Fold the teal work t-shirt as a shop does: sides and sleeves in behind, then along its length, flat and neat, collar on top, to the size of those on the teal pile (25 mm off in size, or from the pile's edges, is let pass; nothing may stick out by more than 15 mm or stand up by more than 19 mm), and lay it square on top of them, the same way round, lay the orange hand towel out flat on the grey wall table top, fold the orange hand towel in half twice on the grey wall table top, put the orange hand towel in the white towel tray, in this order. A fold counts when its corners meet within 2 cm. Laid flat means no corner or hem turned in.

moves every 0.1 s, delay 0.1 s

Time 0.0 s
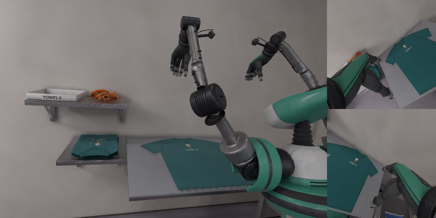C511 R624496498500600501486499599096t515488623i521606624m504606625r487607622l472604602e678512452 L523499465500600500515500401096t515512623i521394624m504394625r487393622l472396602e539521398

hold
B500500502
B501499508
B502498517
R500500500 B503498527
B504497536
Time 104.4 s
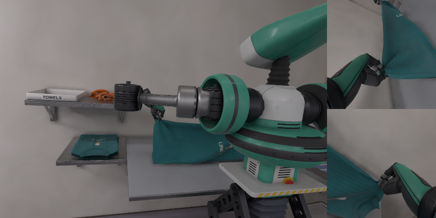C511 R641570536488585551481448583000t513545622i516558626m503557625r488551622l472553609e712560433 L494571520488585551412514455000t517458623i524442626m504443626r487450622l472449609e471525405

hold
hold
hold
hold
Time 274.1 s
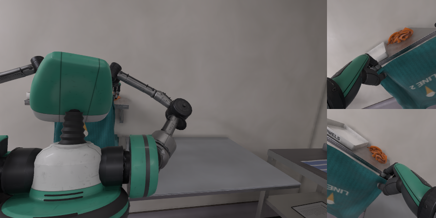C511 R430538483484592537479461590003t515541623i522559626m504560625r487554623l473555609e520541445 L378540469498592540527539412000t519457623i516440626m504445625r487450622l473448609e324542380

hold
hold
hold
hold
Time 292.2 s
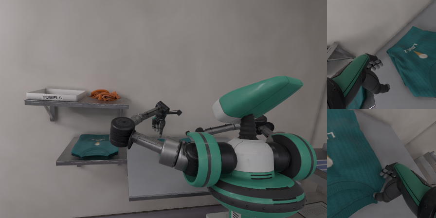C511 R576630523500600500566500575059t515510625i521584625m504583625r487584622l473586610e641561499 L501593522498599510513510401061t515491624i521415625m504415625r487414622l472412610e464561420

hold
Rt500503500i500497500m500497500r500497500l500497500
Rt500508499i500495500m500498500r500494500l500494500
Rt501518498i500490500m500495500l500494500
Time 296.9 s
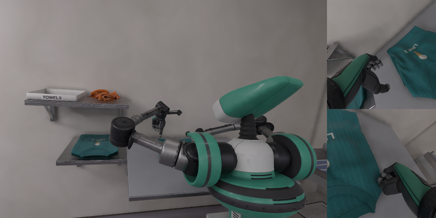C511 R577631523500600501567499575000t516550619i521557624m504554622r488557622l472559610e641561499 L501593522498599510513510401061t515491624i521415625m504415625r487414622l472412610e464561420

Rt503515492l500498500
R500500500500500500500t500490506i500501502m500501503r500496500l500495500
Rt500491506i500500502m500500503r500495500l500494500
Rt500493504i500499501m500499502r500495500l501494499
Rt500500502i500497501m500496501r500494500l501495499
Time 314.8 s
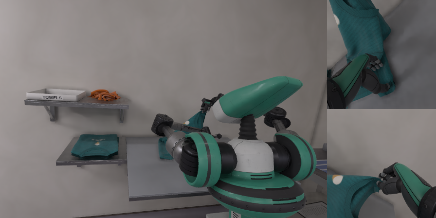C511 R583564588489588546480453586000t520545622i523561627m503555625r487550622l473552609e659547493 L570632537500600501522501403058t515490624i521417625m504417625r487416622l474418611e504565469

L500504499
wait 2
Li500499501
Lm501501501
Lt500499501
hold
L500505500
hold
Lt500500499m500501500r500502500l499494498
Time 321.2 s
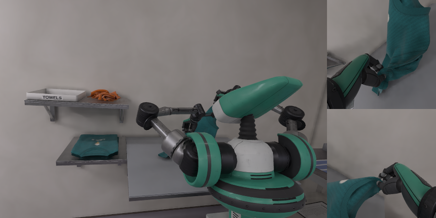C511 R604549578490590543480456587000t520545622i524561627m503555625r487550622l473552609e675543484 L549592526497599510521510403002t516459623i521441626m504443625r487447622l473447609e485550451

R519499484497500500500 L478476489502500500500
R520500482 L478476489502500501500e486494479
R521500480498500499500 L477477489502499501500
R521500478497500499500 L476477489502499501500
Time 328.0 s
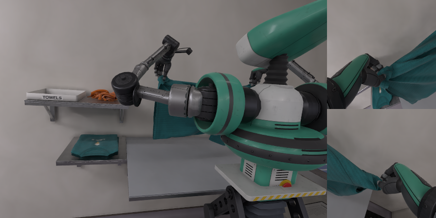C511 R642504535493596527479472594000t519547622i516561626m503551624r487549622l473551609e703518458 L500507503494596526521526406002t516459623i520441626m503443626r487449622l473447609e468518413

hold
hold
hold
hold
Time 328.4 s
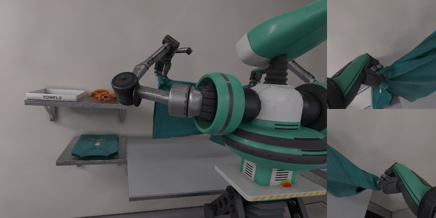C511 R642504535493596527479472594000t519547622i516561626m503551624r487549622l473551609e703518458 L500507503494596526521526406002t516459623i520441626m503443626r487449622l473447609e468518413

hold
hold
hold
hold
hold
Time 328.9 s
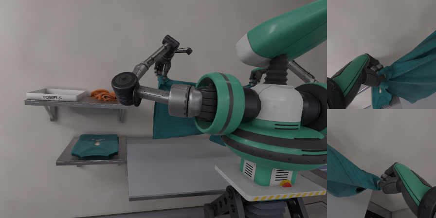C511 R642504535493596527479472594000t519547622i516561626m503551624r487549622l473551609e703518458 L500507503494596526521526406002t516459623i520441626m503443626r487449622l473447609e468518413

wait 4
R500499497 L501499497
R500499494 L502499494
R500500488 L503499488
R499500483 L505500483
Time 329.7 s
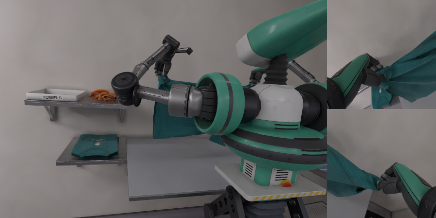C511 R642504534493596527479472594000t519547622i516561626m503551624r487549622l473551609e704518457 L501507502494596526521526406002t516459623i520441626m503443626r487449622l473447609e468518412

R499501477500500499500 L507500478501500500500
R500502473 L507501474
R501504473 L507502473
R502505473 L506503474
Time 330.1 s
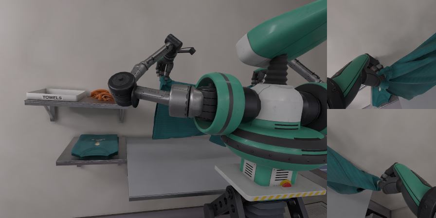C511 R642505525494596527479472594000t519547622i516561626m503550624r487549622l473551609e707518453 L503507495494596527521528406002t516459623i520441626m503443626r487449622l473447609e467518407

R504507474 L506506475
R505510475 L505509475
R504512479 L504513478
R503514483 L503515483
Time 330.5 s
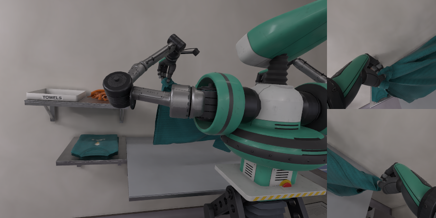C511 R643508515494596527479472594000t519547622i516561626m503550624r487549622l473551609e712517443 L506510484494596527521528406002t516459623i520441626m503443626r487449622l473447609e465518398

R502517493 L501518493
R500520502 L499520503
R498523510 L498523511
R498525515 L497525515
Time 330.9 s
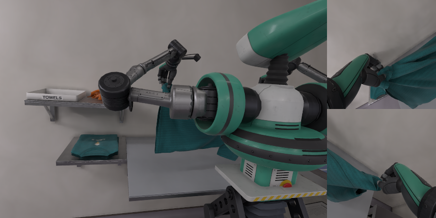C511 R644515511495596527478472594000t519547622i516561626m503550624r487549622l473551609e715517435 L507517480494596527521527406002t516459623i520441626m503443626r487449622l473447609e464519390

R497526517 L496525517
R497524517 L496523517
R497522517 L497522517l500501500
R497521517 L497521518501500500500
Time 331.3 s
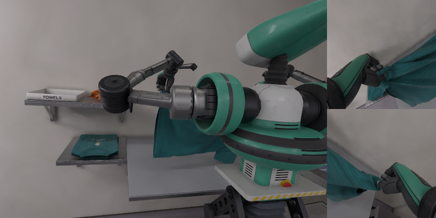C511 R643525518494596527478473594000t519547622i516561626m503550624r487549622l473551609e715518436 L505527487494596526521527406002t516459623i520441626m503443626r487449622l473447609e464521390

R497520518501501500500 L496520519
R496520520 L496519520
R496520521 L496520520501500500500
R496519521501500500500 L496519521
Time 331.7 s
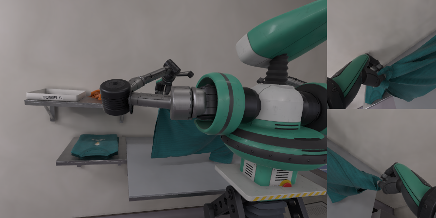C511 R641534525495596527479472594000t519547622i516561626m503550624r487549622l473551609e714520439 L504535495494596527521527406002t516459623i520441626m503443626r487449622l473448609e464524393

R496519521 L496519522
R496518521 L496519522
R496519521501500500500 L496519521501500500500
R496519521502500501500 L496518521502500500500
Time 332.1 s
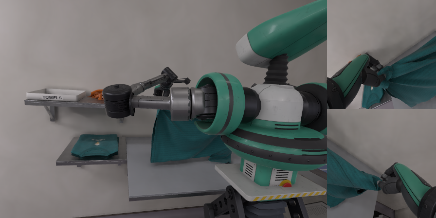C511 R639542534494596527479472594000t519547622i516561626m503550624r487549622l473551609e711523445 L502543503494596527521528406002t516459623i520441626m503443626r487449622l473448609e465527398

R496519521 L495518520
R496519520 L496519520e503506511
R496519520501500500500 L496519520501499501500
R496519520e492506512 L496518521
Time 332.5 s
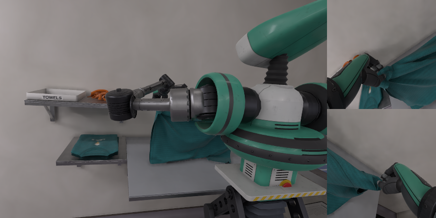C511 R637549543493596529479471593000t519547622i516561626m503550624r487549622l473551609e708527450 L500551512494596528521529407002t516459623i520441626m503443626r487449622l473448609e466531403

R497519521502500500500e492504512 L496519521501500500500
R496518521e491507512 L496519521501500500500
R496519521e490509513 L496519521
R496518521501501500500e490510512 L496517521502500501500
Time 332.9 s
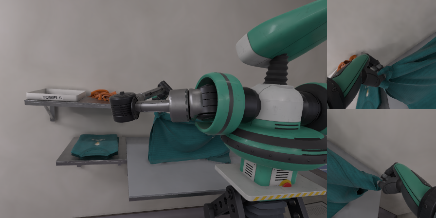C511 R635557551493595530479469593000t519547622i516561626m503550624r487549622l473551609e705530455 L498559521494595529521530407002t516459623i520441626m503443626r487449622l473448609e468534408

R497519521502501500500 L496520520
R496519520 L496518521502500500500
R496517521502500500500 L496518521
R496518521 L495518521
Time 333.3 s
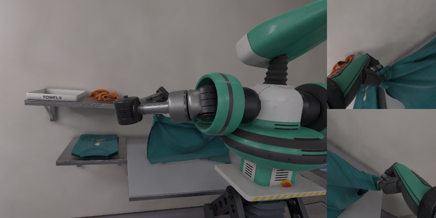C511 R634565560493595531479468593000t519547622i516561626m503550624r487549622l473551609e700534460 L496567529493595531521531407002t516459623i520441626m503443626r487449622l473448609e471538414

R496518521 L496518521501500501500
R496517520501500501500 L496517520502500501500
R496515517502500501500 L497515517
R498512513 L497512513
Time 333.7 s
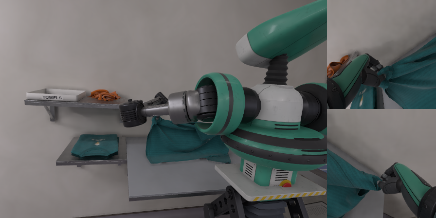C511 R632572569493595532479467592000t519547622i516561626m503550624r487549622l473551609e694538465 L494574538493594532520533408002t516459623i520441626m503443626r487449622l473448609e474542420

R499507509 L498507509501499500500
R499504505 L498504505
R499501502 L500501502
hold
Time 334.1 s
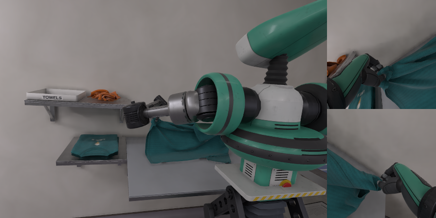C511 R631576573493594533479466592000t519547622i516561626m503550624r487549622l473551609e691540467 L493578542493594533521534408002t516459623i520441626m503443626r487449622l473448609e477544423

L500499500
hold
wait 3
R501499500
Re501501501 L500498499e498500500
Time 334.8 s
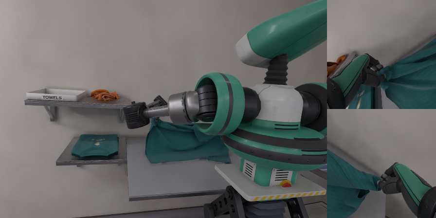C511 R630576573493594533479466592000t519547622i516561626m503550624r487549622l473551609e691540467 L493578543493594533521534408002t516459623i520441626m503443626r487449622l473448609e477544423

R500498500e502503501 Le497503500
Re502507501 Le497506500
Re502508501 Le497508501
R501498500e502509501 Le497509501
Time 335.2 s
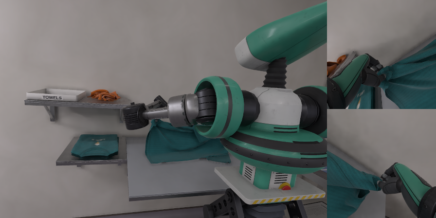C511 R630576573492594533479466592000t519547622i516561626m503550624r487549622l473551609e692541468 L493578543493594533521534408002t516459623i520441626m503443626r487449622l473448609e476545423

Re502511502 L499499500e497511501
Re502512502 Le497512502
Re502514503 Le496513502
Re502515504 L500498500e496515503
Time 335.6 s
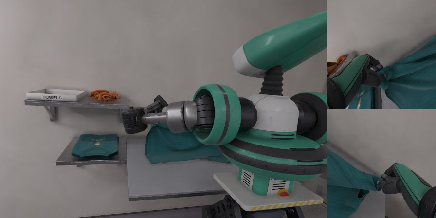C511 R631576573493594533479466592000t519547622i516561626m503550624r487549622l473551609e692546468 L493578543493594533521534408002t516459623i520441626m503443626r487449622l473448609e475549424

Re502516504 Le496516503
R500498501e502516504 Le496515504
Re502516505 Le496516504
R500498500e501517505 L500498499e496518504
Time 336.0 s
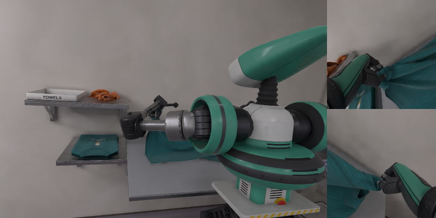C511 R631576573493594533479466592000t519547622i516561626m503550624r487549622l473551609e693552470 L493578543493594533521534408002t516459623i520441626m503443626r487449622l473448609e473555425

Re501517505 Le496517504
Re501517505 L499498500501500500500e496516505
Re501518506 Le497517506
Re500518507 Le497518507
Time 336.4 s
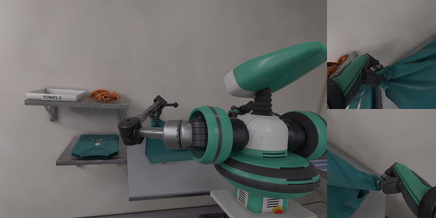C511 R631576573493594533479466592000t519547622i516561626m503550624r487549622l473551609e694559472 L493577543493594534521535409002t516459623i520441626m503443626r487449622l473448609e472562427

Re500518507 Le497518508
Re499519508 Le497518508
R500499501e499519508 Le498518509
Re499518508 Le498517509
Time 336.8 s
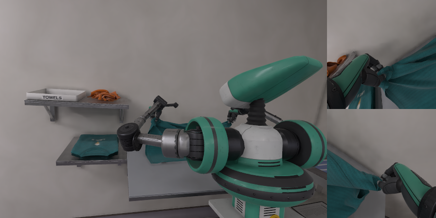C511 R631576573493594533479466592000t519547622i516561626m503550624r487549622l473551609e694567475 L493578543493594534521535409002t516459623i520441626m503443626r487449622l473448609e471570430

Re499518509 Le498518510
Re499517508 L500500499e498516509
Re498515507 Le499514508
R500499500e498511506 Le499510506
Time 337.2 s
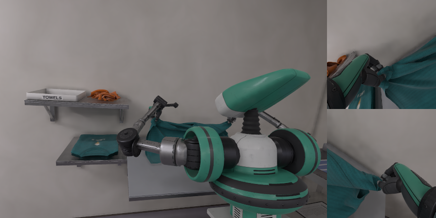C511 R631576573493594533479466592000t519547622i516561626m503550624r487549622l473551609e693574478 L493578543493594534521535409002t516459623i520441626m503443626r487449622l473448609e470577434

Re499509505 L500500499e500508506
Le500508505
L500501500
R500501500e499504502 Le500503502
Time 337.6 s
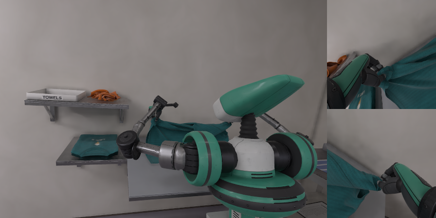C511 R631576573493594533479466592000t519547622i516561626m503550624r487549622l473551609e692578480 L493577543493594534521535409002t516459623i520441626m503443626r487449622l473448609e469581436

L500501500
L500502500499500500500
hold
hold
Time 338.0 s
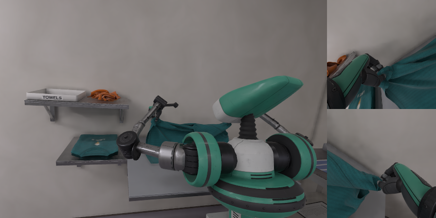C511 R631576573493594533479466592000t519547622i516561626m503550624r487549622l473551609e692579481 L493578543493594533521534408002t516459623i520441626m503443626r487449622l473448609e469581437

hold
hold
hold
hold
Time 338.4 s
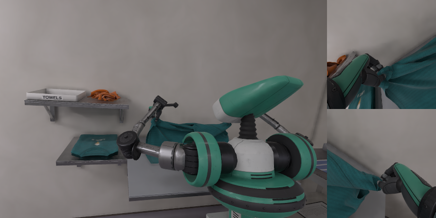C511 R631576573493594533479466592000t519547622i516561626m503550624r487549622l473551609e692579481 L493578543493594533521534408002t516459623i520441626m503443626r487449622l473448609e469581437

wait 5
R500501501 L499501501
R499504503501500500500 L499503503501500500500
R498508507 L498507508
R498512511501500500500 L497511512501500500500
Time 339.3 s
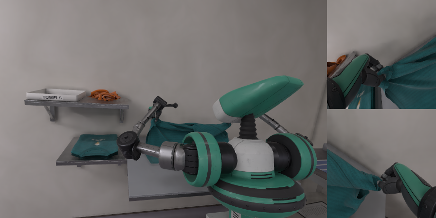C511 R630577574493594534479465591000t519547622i516561626m503550624r487549622l473551609e692579481 L493579544493594534521535409002t516459623i520441626m503443626r487449622l473448609e469582437

R497516515502500500500 L497516516501500501500
R496519517 L496519518502500501500
R495521518502500500500 L496520520503500501500
R496522518503500501500 L495521520
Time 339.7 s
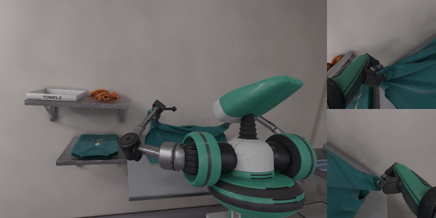C511 R629584581492593535479464591000t519547622i516561626m503550624r487549622l473551609e690581483 L491585550492593535520536409002t516459623i520441626m503443626r487449622l473448609e471584439

R495522518503500501500 L495521520503499500500
R496522519503500501500 L496522520503499501500
R496521519503500500500 L496522520503500501500
R497522519503500500500 L496522520503500501500
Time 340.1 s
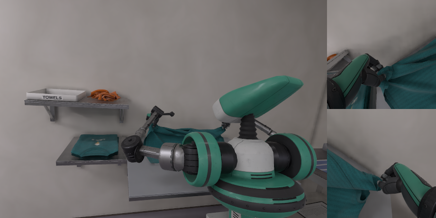C511 R627593589491592539479460589000t519547621i516561626m503550624r487549622l473551609e687585485 L489594559491592538520539410002t516459623i520441626m503443626r487449622l473448609e473588442

R496522518 L495522519
R496523518503500501500 L496522519503500500500
R496523518503500501500 L497522519503500500500
R497522518503500500500 L497523518503500501500
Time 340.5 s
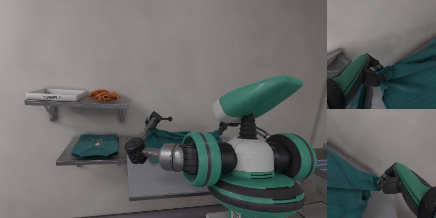C511 R625602596491590542479457588000t519547621i516562626m503550624r487549622l473551609e682589487 L487603567491590542520543412002t516459623i520441626m503443626r487449622l473448609e477591445

R496522518503500500500e489506506 L497522518503500501500
R497522518503501501500 L496523518503500501500e509505509
R497521518503501501500 L496523518503500500500t503472486
R496521517503500501500 L496521518503499501500
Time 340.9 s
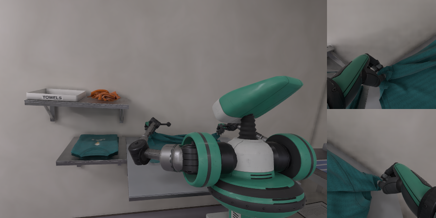C511 R623611604490589545480454587000t519547621i515562626m503550624r487549622l473551609e678592489 L485612575490589544519546413002t516459623i520441626m503443626r487449622l473448609e480595449

R497521516504500500500 L497522517503499501500
R497519516504500500500 L498520517504500501500
R498516514504500501500 L497517514504500501500
R498513511503500501500 L497513511504500501500
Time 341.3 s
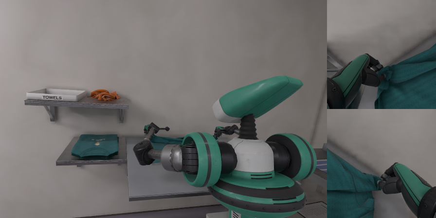C511 R621619611489587548480450585000t519548621i515562627m503550624r487549622l473551609e671595492 L484621582489587548519550415002t516459623i520441626m503443626r487449622l473448609e486597454

R499509507503501500500 L498509507
R499504504 L500505505
R500501502501500500500
R500500501 L500500500501500500500
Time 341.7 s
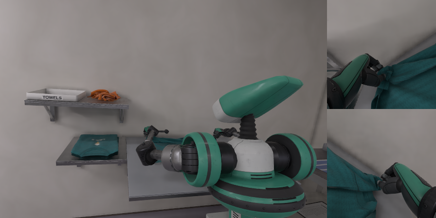C511 R621622614489585551481448583000t519548621i515562627m503550624r487549622l473551609e668597493 L483624585489586551519552417002t516459623i520440626m503443626r487449622l473448609e489598456

hold
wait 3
Ri504476491
Rt500520489i504478492m501495497 Lt503475488i499519492m502510495r500500499l500499500
Rt498507497i504484495m501500499r500504500l500504500 Lt501487495i500512496m501506497r500497499l500496500
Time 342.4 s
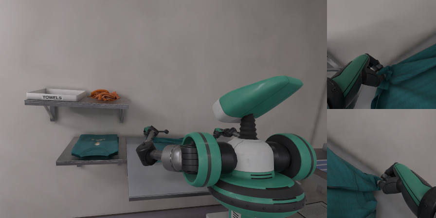C511 R621622614489585551481448583000t519548621i516562627m503550624r487549622l473551609e667597493 L483624585489585551519553417002t516459623i520440626m503443626r487449622l473448609e489599456

Rt496493502i504492498m501505501r500507500l500505500 Lt499500501i501505499m501501499r500494500l500495500
Rt495489503i503495499m500507502r500507500l500505500 Lt499504501i502503499m500500499r500494500l500494500
Rt493488503i502495498m500506501r500505500l500506500 Lt499504501
Rt494493502i501496499r500502500l500503500 L500499500i500503499
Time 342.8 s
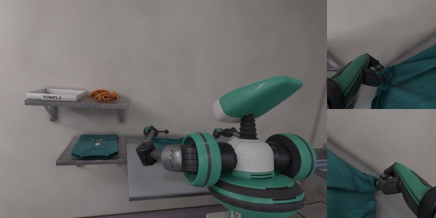C511 R621622614489585551481448583000t518541623i520559626m504555625r487555622l473556609e667597493 L483624585489585551519553417006t515462624i521441626m504442626r487444622l473443609e489599456

Rt496490500i501504499m500506500r500506500l500507500 Lt500506500i500496499m500495499r500494500l500493500
R500499500t500492500i500508500m500507500r500508500l500507500 L500499500t500508500i500493500m500492500r500493500l500492500
Rt502495499l500507500 L500499500t500508500i500492500m500493500
Lt500503500i500496501m500497501
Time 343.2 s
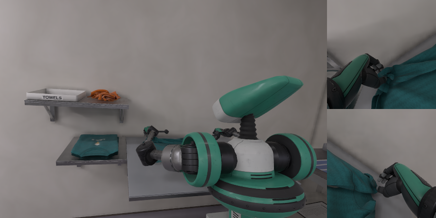C511 R621622614489585551481448583016t513530625i521560625m504561625r487561622l473563609e667597493 L483624585489585551519553417015t515469625i521439625m504439625r487438621l473436609e489599456

Rl500502500 Lt500499500i500499500
Lt500499500r500499500l500499500
R500499499t500495500i500506500m500506500r500506500l500506500 Lt500505500i500494500m500494500r500493500l500494500
R500498499 L500498500t500505500i500494500r500494500l500495500
R501492498499500500500t500495500i500506500m500506500r500506500l500506500 L500492498499500500500r500495500l500495500
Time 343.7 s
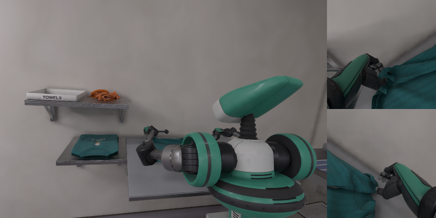C511 R621622614489585551481448583026t515527624i521567625m504567625r487568622l473570609e667597493 L483624585489585551519553417027t515474625i521432625m504433626r487432622l472430609e489599456

R502483497498500500500t500496500i500505500m500504500r500504500 L500483496498500500500t500503500i500497500m500496500r500497500l500497500
R504472493495500500500t500495500i500505500m500505500r500505500l500505500 L501472492495499499500t500504500i500496500m500496500r500496500l500495500
R506466488492500499500t500495500i500505500m500505500r500505500 L501465487492499498500t500505500i500495500m500495500r500495500
R507471482490500498500t500495500i500504500m500504500r500504500l500505500 L502470481490500498500t500504500l500496500
